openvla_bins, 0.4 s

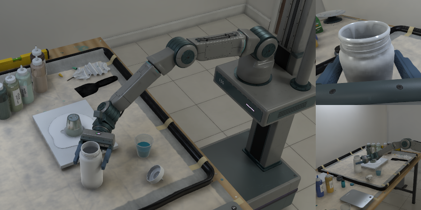R -228 194 1551, -21 74 -64, -98 -17 12, 86. Camera 2040, 5 -76 -64

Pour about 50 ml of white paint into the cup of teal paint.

128 128 128 128 128 128 145
